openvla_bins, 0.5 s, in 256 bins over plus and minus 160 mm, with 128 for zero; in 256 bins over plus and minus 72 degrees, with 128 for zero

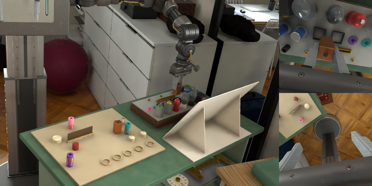R -433 -273 1321, -12 88 46, -93 6 -36, 110. L 191 -33 1853, -13 88 46, -78 19 -60, 29. Base. Camera 925, 12 -88 -46

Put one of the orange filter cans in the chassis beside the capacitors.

128 128 128 128 128 128 255 135 145 143 128 127 126 0 128 128 128
